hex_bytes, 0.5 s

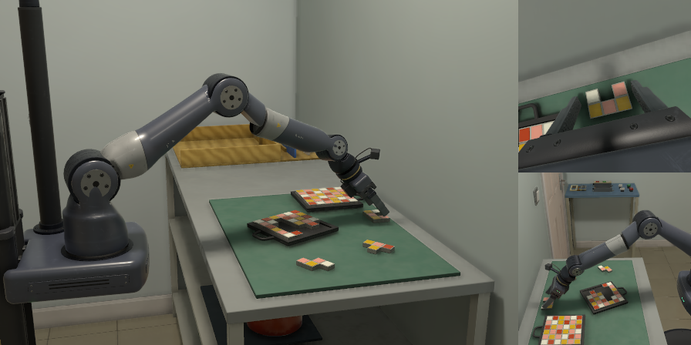R 324 540 1607, 60 78 15, 24 0 -97, 86. Base. Camera 588, 0 27 96, 100 1 0

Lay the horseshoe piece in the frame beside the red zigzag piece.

79A806880800800800377800800800
